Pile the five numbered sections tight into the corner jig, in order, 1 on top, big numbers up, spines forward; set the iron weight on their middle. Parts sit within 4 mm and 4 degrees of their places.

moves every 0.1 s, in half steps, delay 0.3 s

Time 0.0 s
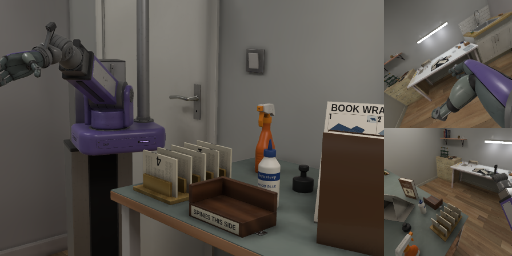C511 R388531590521537409402503478093t515490622i521603619m504605623r487605619l472601598e408524665

hold
B500498502
B501493506
R498500501 B501485512
B502477519
B503469525
B504463530
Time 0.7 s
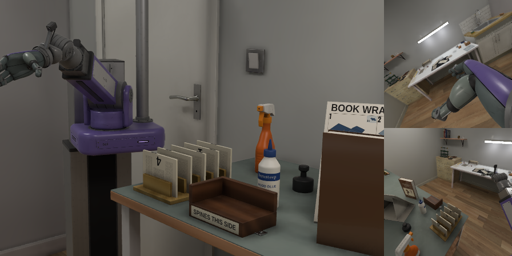C511 R389530589522537410403503477093t515490622i521603619m504605623r487605619l472601598e407524665

B505457535
B506451541
B507445546
B508441548
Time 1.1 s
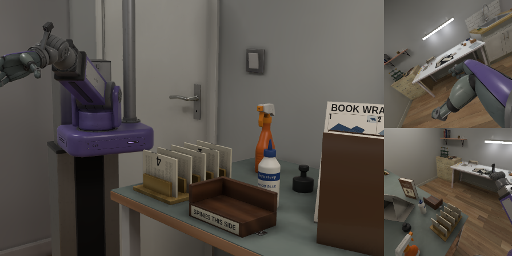C511 R391531580529537412405503470093t515490622i521603619m504605623r487605619l472602598e404524658

B508436552
B509433556
B509432558
B510430558
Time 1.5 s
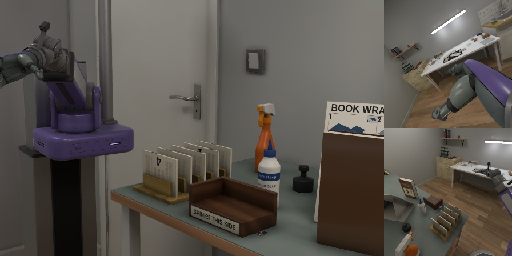C511 R397530566541537417410503457093t515490622i521603619m504605623r487605619l472602598e399524645

B510428559
B510428560
B509428560
B509431557
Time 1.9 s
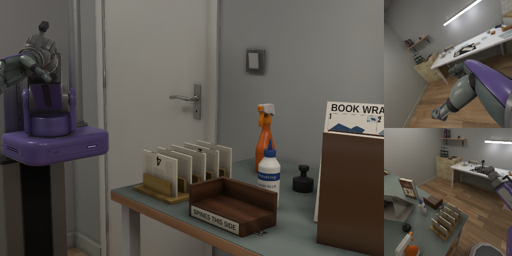C511 R407531549555537425419503442093t515490622i521603619m504605623r487605619l472602598e396524629

B509433555
B509436553
B508439551
B507444547
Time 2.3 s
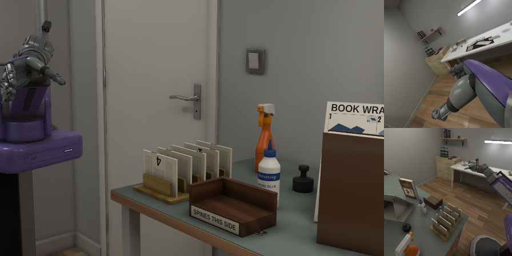C511 R420531534567537436430503429093t515490622i521603619m504605623r487605619l472602598e395524610

B506449543
R501498502 B505455537
B504461532
B504467527
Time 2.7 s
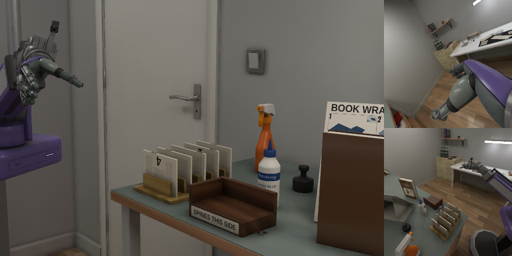C511 R433531524576537447442503419093t515490622i521603619m504605623r487605619l472602598e397524595

B503475521
B502483514
B501490509
hold
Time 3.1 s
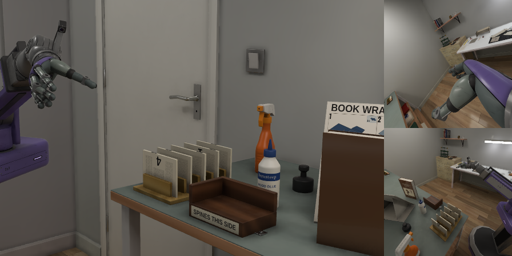C511 R442531518581537454449503414093t515490622i521603619m504605623r487605619l472602598e400524585

hold
hold
hold
hold
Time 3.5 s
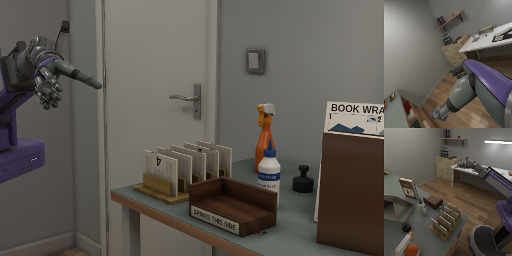C511 R444531517582537456451503413093t515490622i521603619m504605623r487605619l472602598e401524582

hold
Ri501500500r500496501
Rm501500500r500473503l501488505
Ri502500500m502500500r501446490l504462505
Rr503439468l508441489
Rr504457458l508448470
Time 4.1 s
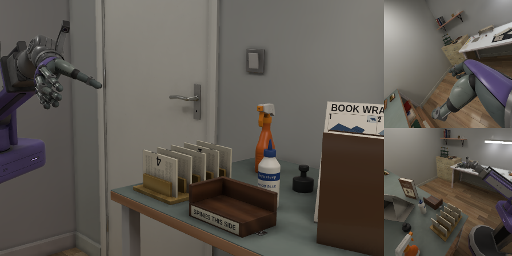C511 R444531517582537456451503413093t515490622i522603619m504605623r487602620l472601599e401524583

Rr502481473
Rr501495490l503491484
Rr500499497
R501498504499498503500t500503500i500498501m500497500r500499495l502499495
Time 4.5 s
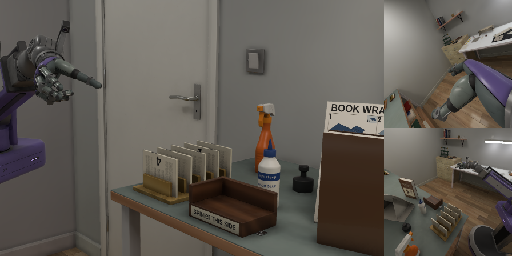C511 R444531517582537456451503413093t515490622i523603619m506605623r491534587l480537584e401524583

R505498509495494510500t500506500i500495502m500494500
R512498517491488518500t500509500i500492502m500491500
R517498526490482525500t500510500i500490503m500490500
R521496531488478527500t500511500i500491502m500489500
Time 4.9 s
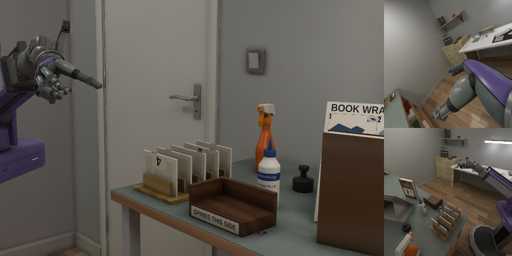C511 R444531518582538456452502412093t515492622i523602620m506603623r491532580l481533573e401524583

R525496536488476527500t500511500i500493501m501489500
R529498541488476527500t500510500i500492501m501489500
R531498546486474528500t500508500i500491500m500489500
R532498550486474528500t500506500i500490500m500489500
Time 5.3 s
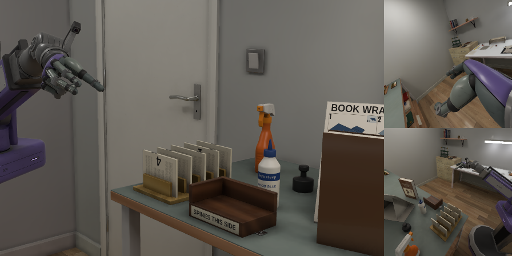C511 R448531524579549463465487407071t515505622i523591623m506590623r491531579l482532571e401523585

R534498554488472527500t500505500i500490500m500489500
R537500557488472527500t500506500i500490500m500489500
R537502559488472525500t500506500i500489500m500489500
R537502559488470525500t500507500i500489500m500495500
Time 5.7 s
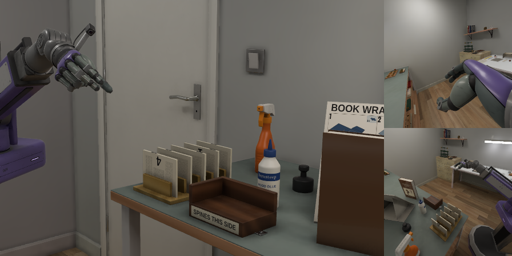C511 R455531534573562472486473405048t515515622i523579623m506576623r491531579l482532571e403521590

R536504562488470525500t500507500i500495500m500496500
R537504563487470524500t500508500i500496500
R537506565489468523500t500505500
R537508565488468521500t500505500
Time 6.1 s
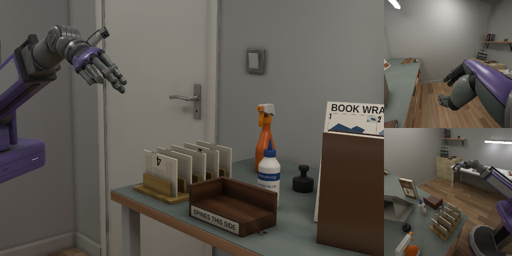C511 R463532547565573480512464408029t515522622i523566623m506565623r491531579l482532571e407519595

R536508566488468521500t500504499i500498500m500498499r500500499
R534510567488468521500i501500500m500501500
R533510565488466519500m500501500
R533512565488466519500i500501500
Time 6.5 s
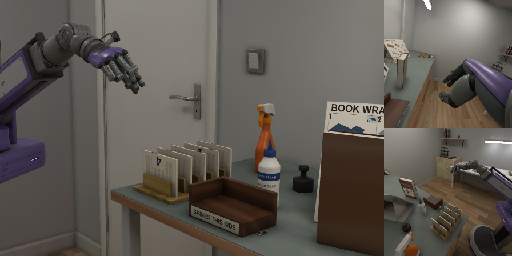C511 R471534561556582486539459417020t515529622i523563623m506563623r491531579l482532571e411518601

R533512565488466519500
R530514564487466517500
R529516564487466517500
R526516563487466517500
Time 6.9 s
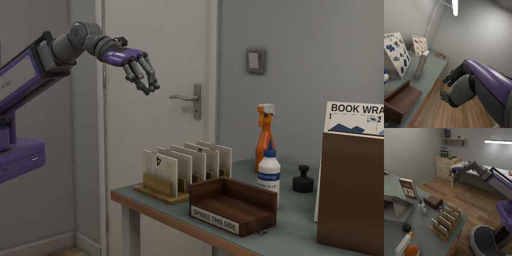C511 R477537575546588490563460434017t516531621i524563623m506564623r491531579l482532571e415517607

R526518563488464515500
R523518560488464515500
R522520558488466515500
R522520556487466513500
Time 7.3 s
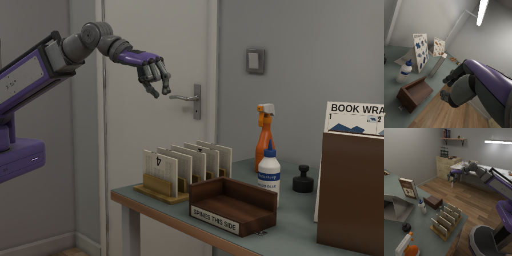C511 R483541589537593490582463456017t516531621i524564623m506564623r491531579l482532571e420516612

R519522555487464513500
R516520554487464513500
R515520550487464513500
R514520548487464511500
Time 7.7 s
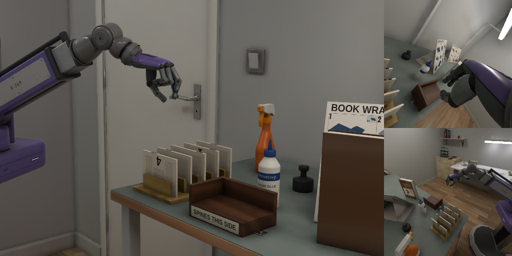C511 R488545601530595489593469481017t516531621i524564623m506564623r491531579l482532571e425517617

R512522547487462511500
R511520543487462511500
R510520541486464509500
R509520537486464509500
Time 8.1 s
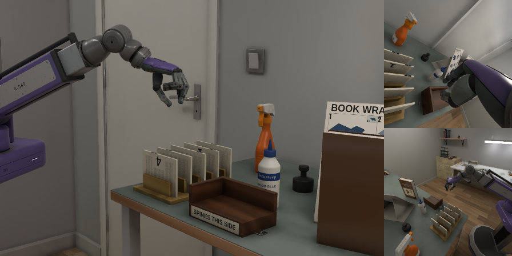C511 R491550612524596486597477510017t516531621i524564623m506564623r491531579l482532571e431518620

R507516533488464508500
R506514530489464510500
R503514527486464509500
R502512523486466509500
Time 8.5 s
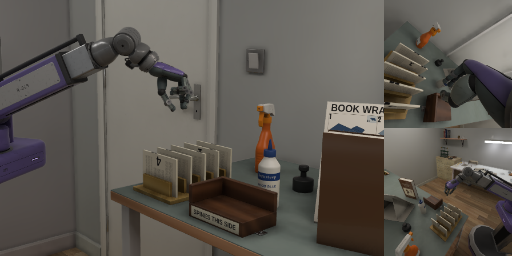C511 R494555621521596482592487538017t516531621i524564623m506564623r491531579l482532571e436519623

R501508516489472506500
R501504508493480505500
R499502504497488503500
R499500503498494501500
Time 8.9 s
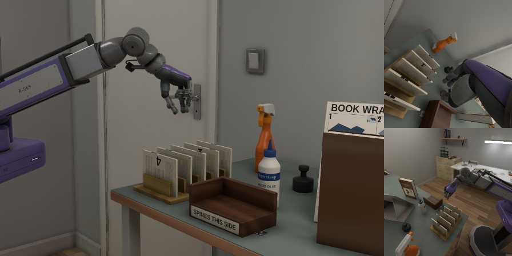C511 R495558626520595478580497560017t516531621i524564623m506564623r491531579l482532571e441519624

hold
R497498499500498500500
hold
hold
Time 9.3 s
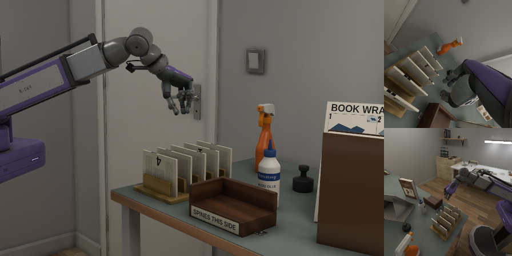C511 R495558627521595477575500566017t516531621i524564623m506564623r491531579l482532571e444519624

hold
hold
hold
R495498498
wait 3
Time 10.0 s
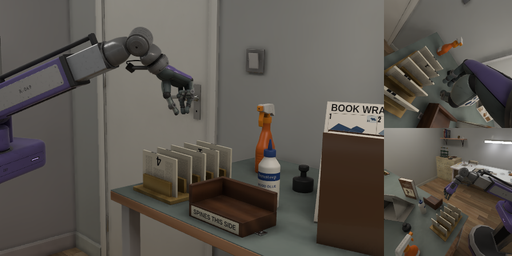C511 R495558627521595477574500567017t516531621i524564623m506564623r491531579l482532571e444519624

R502518512
R507538527500502500500
R511556538
R513566544
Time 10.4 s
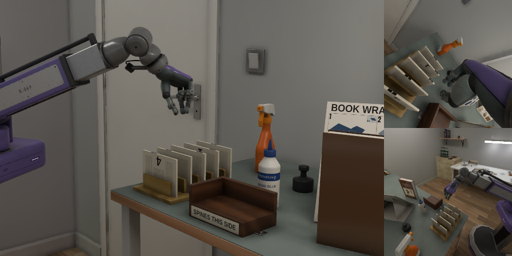C511 R495559627521595477574500567017t516531621i524564623m506564623r491531579l482532571e444519624

R514570546
R512568547500500500500
R509556537
R507540527
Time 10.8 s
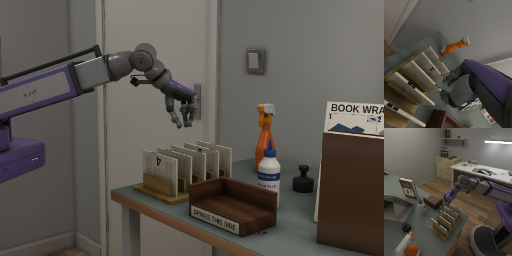C511 R498571636520595477575500566017t516531621i524564623m506564623r491531579l482532571e445528631

R504524518
R501514510
hold
hold
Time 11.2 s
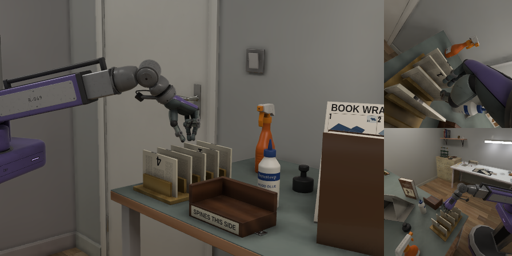C511 R500582643520595476575501566017t516531621i524564623m506564623r491531579l482532571e447538638

hold
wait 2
R497522499
R499544498
R499546498
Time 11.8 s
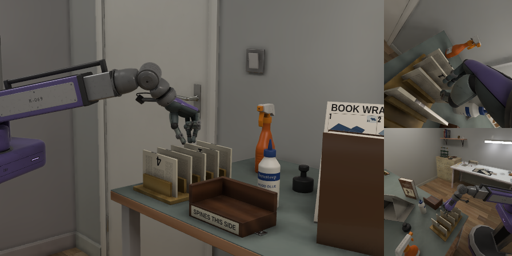C511 R500584644520595477575501566017t516531621i524564623m506564623r491531579l482532571e447540639

R499536498
R497522499
R497510499
R497502499
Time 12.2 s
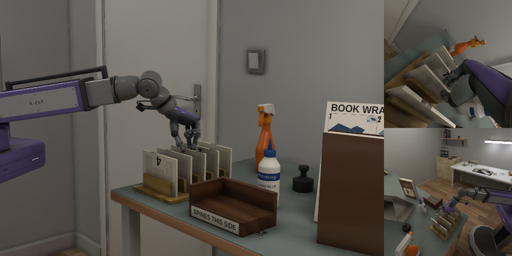C511 R500591644520595477575501566017t516531621i524564623m506564623r491531579l482532571e447546639

hold
Ri500497500m500498500
Rt499504501i500494499m500495500
Ri500494499m500495500
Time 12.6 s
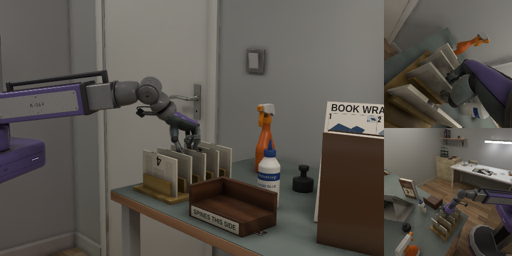C511 R500594644520595477575501566017t516531621i524564623m506564623r491531579l482532571e447549639

Rt500504500i500495499m500495500
Rt500505500i500495499m500495500
Rt500505500i500496499m500495500
Rt500500499i500499500m500495500
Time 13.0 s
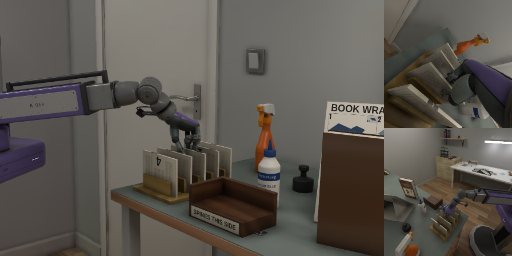C511 R500594644520595477575501566009t515535622i524558622m506559623r491531579l482532571e447549639

Rt501507497i499497499m500497498r500500499
Rt502517493i498493498m499494496r500499496l501499497
Rt503526488i497488496m499490494l502499496
R497494499t503526487i497487495m499488493r500499496
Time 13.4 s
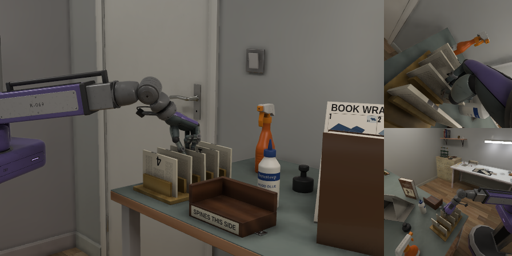C511 R500594644520595477575501566005t515535622i524555621m507554624r491531579l482532571e447549639

R497480499m499487493r500499496l502500496
R497460499r500499496l501499496
R497432499r500499496l501499496
R497416499r500499496l501499496
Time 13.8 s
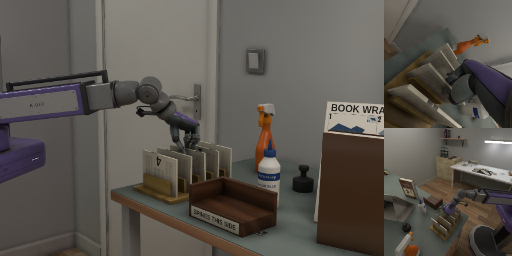C511 R500594644520595477575501566001t515538621i523554621m508554622r491530575l483531566e447549639

R497438499t504525487r500499496l501500496
R499476498r500499496
Rr500499496l500500498
Rr500500496l500501498
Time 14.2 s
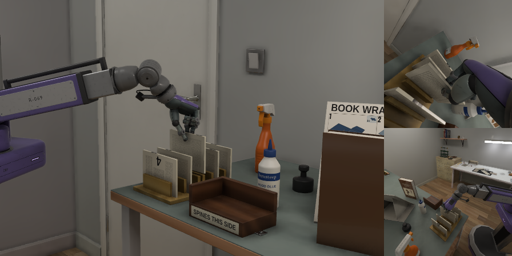C511 R500580644520595477575500566001t515538621i523554621m509554622r492529570l483530561e447538639

hold
hold
R497476499m496487493r500500497
R498452494501500497500
R501444478508500493500
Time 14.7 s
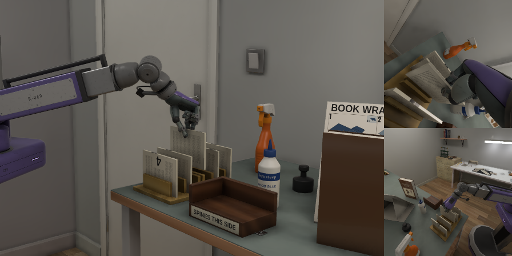C511 R500579644520595477575501566001t516538621i523554621m509554622r492529566l483531557e448536639

R507452459518500490500
R513460439526498485500
R516466423531498481500
R519474407532498476500
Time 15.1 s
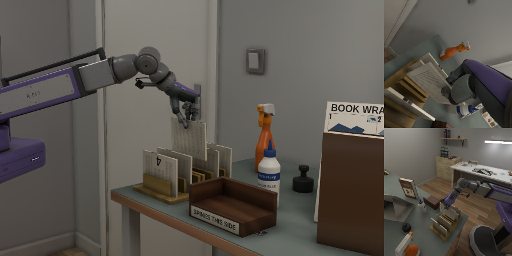C511 R501570642523595480575496566001t516538621i523554621m508554622r492528565l483531556e447531636

R522480399531500474500
R523488390531500474500
R522496387531500474500
R524506386531502472500
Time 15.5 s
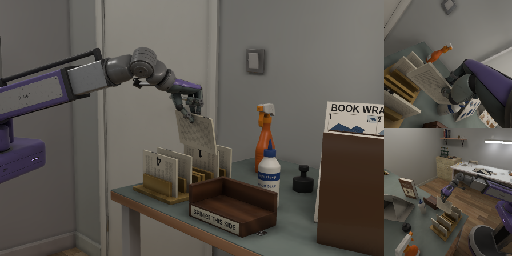C511 R505564626537593502571471564001t516538621i523554621m508554622r492528565l483531556e447530617

R523512384528502471500
R522520387528504471500
R521528389528506471500
R518538394526506470500
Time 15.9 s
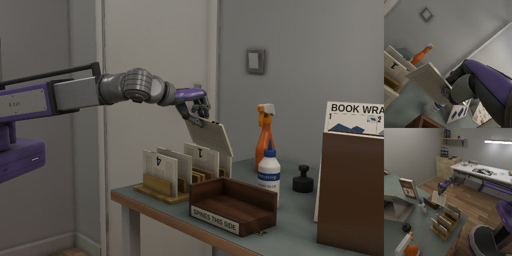C511 R512563603554582522563444553001t516538621i523554621m508554622r492528565l483531556e448540591

R515546397526506470500
R512554407525508468500
R509562416525508468500
R504572431522508467500
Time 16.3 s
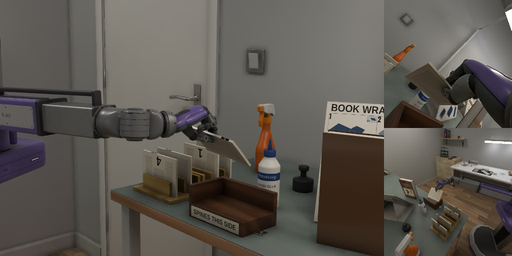C511 R517569580570563534551423538001t516538621i523554621m508554622r492528565l483531556e450557568

R496580444521508468500
R489586462520508466500
R483582476518506466500
R482570489514502472500
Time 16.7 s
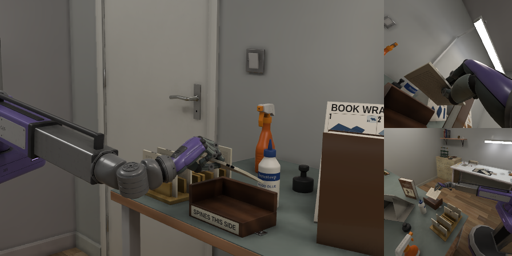C511 R519583563584538539532408521001t516538621i523554621m508554622r492528565l483531556e452582553

R484552497510500480500
R488532502508500487500
R492518503504500492500
R495508504501500497500
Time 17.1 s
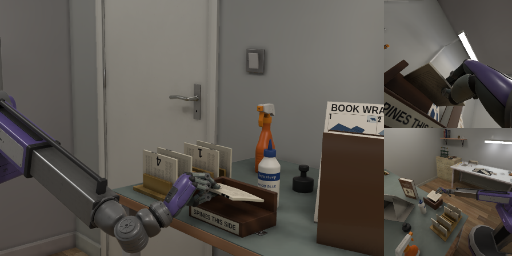C511 R516598559591514539511401509001t516538621i523554621m508554622r492528565l483531556e452609550

Rt503525488i498488495m497486492
hold
hold
Ri497489496m500488494
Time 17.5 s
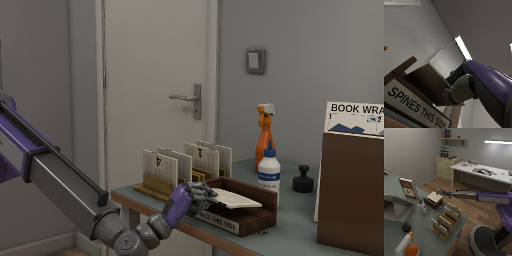C511 R515602559592508539506400506001t516538621i523554621m508554622r492528565l483531556e452617551

hold
hold
hold
hold
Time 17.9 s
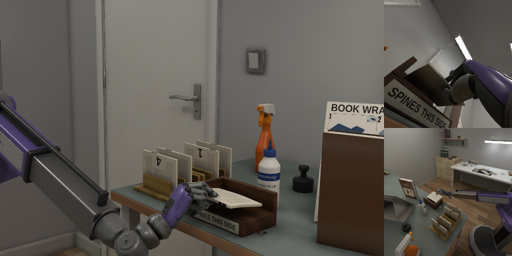C511 R515602559592508539506400506001t515538621i524555621m505554622r492528565l483531556e452617551

hold
R499496503
hold
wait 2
R493516509500498500500
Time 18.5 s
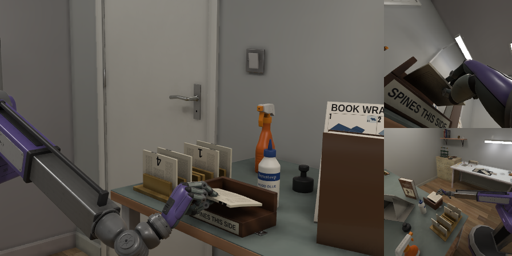C511 R515602559592508539506400506001t515539621i524555621m506555623r492528565l483531556e452617551

R489534517500496500500
R491540516
R495534510
R496522508
R498514505t503518492i498491497m500490495
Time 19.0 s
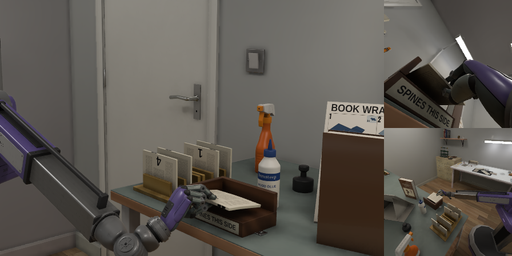C511 R514605561591508541506400506001t515539621i524555621m506555623r492528565l483531556e451620552

R497508503t501506498i499497499m500497499r500500499
Rt500499500i500501500m499500500r500500499
Rm499501500r499500500
Ri500501500r499500500
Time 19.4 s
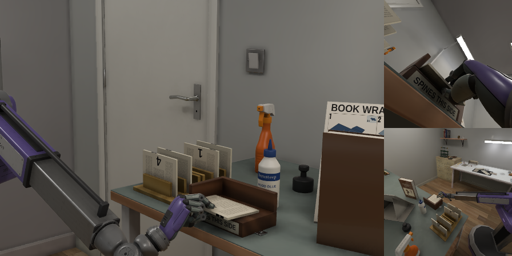C511 R514611563591508541506400506001t515538621i524555621m506555623r492528565l483531556e451625553

Rt500500499i500501500m500501499r500500499
Rt501498500i500503501m500503500r500500499
Rt501494500i500508502m500507500r500500503l500499504
Ri499506501r500501506l499500505
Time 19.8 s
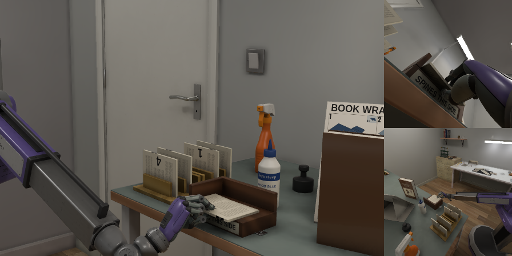C511 R514612563591508541506400506005t514536622i524556621m506556623r491528565l483531556e451625553

Rt500497500l500500509
R497498499l500500505
R488498489t500501500r500501503l500500506
R478500480m501500500r500501503
